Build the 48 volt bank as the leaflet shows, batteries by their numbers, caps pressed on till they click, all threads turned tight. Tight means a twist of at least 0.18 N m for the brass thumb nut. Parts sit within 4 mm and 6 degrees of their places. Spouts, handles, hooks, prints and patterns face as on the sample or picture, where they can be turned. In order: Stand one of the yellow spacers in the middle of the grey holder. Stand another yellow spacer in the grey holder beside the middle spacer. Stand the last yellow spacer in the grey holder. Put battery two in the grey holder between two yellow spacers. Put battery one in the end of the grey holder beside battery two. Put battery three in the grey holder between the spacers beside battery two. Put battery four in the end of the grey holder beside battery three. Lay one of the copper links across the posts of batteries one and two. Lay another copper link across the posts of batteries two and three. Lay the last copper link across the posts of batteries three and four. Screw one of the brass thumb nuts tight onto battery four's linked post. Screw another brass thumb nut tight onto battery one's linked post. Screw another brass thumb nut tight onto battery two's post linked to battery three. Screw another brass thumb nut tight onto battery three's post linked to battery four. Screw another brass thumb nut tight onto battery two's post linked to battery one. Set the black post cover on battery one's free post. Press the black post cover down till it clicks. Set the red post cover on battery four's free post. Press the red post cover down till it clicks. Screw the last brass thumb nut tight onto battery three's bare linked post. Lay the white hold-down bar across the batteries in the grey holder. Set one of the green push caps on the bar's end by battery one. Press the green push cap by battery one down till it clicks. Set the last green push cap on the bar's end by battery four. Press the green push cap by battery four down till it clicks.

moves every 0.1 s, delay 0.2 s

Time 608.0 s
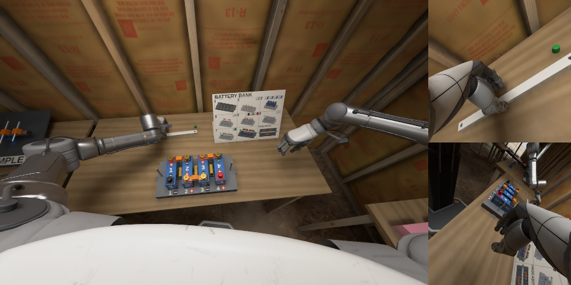C555 R582638334500600500401500489029t515528634i526572636m507573635r489544571e644553270 L419676393500600500515500401036t514475634i526424635m507423635r489456571e376591299 E505555

L500508500t501494500i500504500m500505500
L500503499t501494500
Lt501495500i500504500m500505500
Lt501496500i500504500m500505500
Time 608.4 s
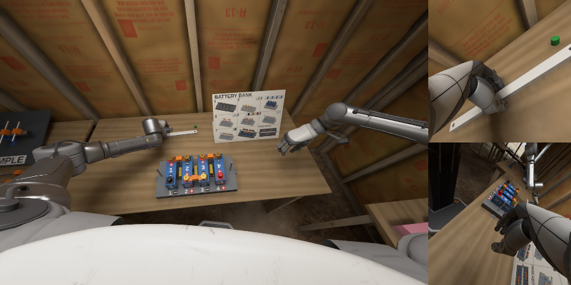C555 R582638334500600500401500489029t515528634i526572636m507573635r489544571e644553270 L419682393500600500514500401032t515473634i526425635m507425635r489456571e379595298 E505555

Lt501496500i500504500m500505500
Lt500498500i500504500m500501500
Lt500499499i500499500m500501499
Lt501486496i499505498m499507497r500500499
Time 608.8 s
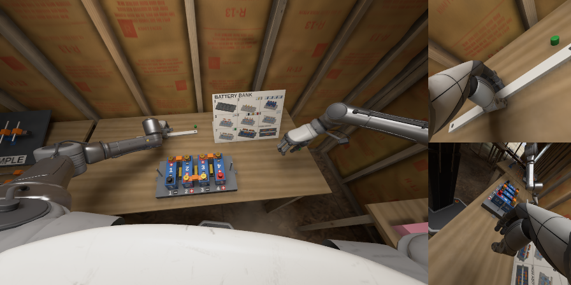C555 R582638334500600500401500489029t515528634i526572636m507573635r489544571e644553270 L419682393500600500514500401022t515468635i526430635m507430636r489456571e379596298 E505555

Lt503473490i498511496m499513494r500500497
Lt504465485i498517494m499518492
Lt504467486r500500497
Lt503468486r500500497
Lt503468486r500500497
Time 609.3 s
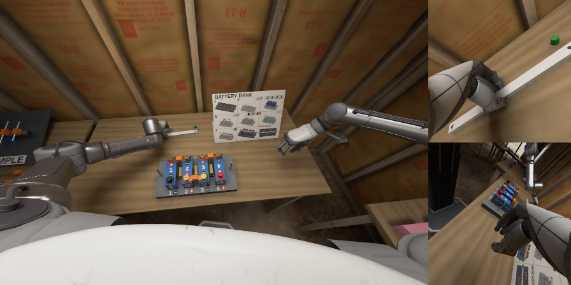C555 R582638334500600500401500489029t515528634i526572636m507573635r489544571e644553270 L419682393500600500514500401018t516465634i526431635m507431635r489456568e379596298 E505555

L500498499t503468486r500500497
L500491499t503468486r500499497
L501482497t503468486r500499497e494488504
L508472489t503468486r500499497
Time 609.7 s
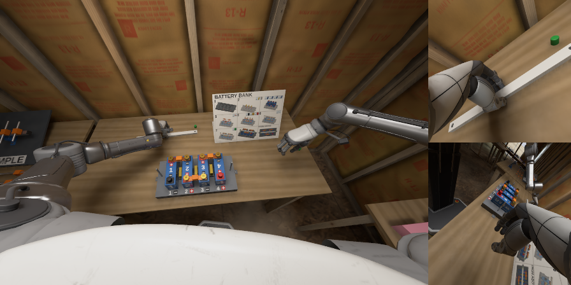C555 R582638334500600500401500489029t515528634i526572636m507573635r489544571e644553270 L419681393500600500514500401018t516465634i526431635m507431635r489456564e378595298 E505555

L516466478t503468486r500499498
L524467467t503468486
L529471461499501500500t503468486r500499499
L532475458t503468486e492495494
